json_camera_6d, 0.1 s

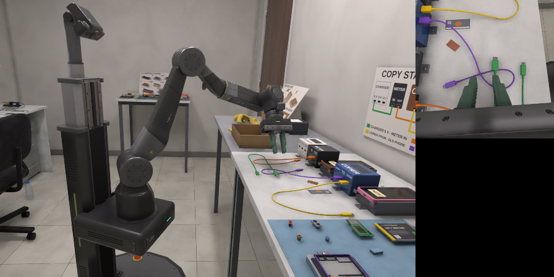R 271 44 979, 6 95 -30, -99 1 -15, 25. Base. Camera 382, 4 -96 -27
{"arm": {"position": [0.271, 0.044, 0.979], "rotation": [0.142, -0.308, -0.941, -0.988, 0.011, -0.153], "gripper": 0.025}, "base": [0.000, 0.000, 0.000]}

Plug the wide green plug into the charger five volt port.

{"arm": {"position": [0.261, 0.045, 0.976], "rotation": [0.036, -0.306, -0.951, -0.999, -0.030, -0.028], "gripper": 0.025}, "base": [0.000, 0.000, 0.000]}
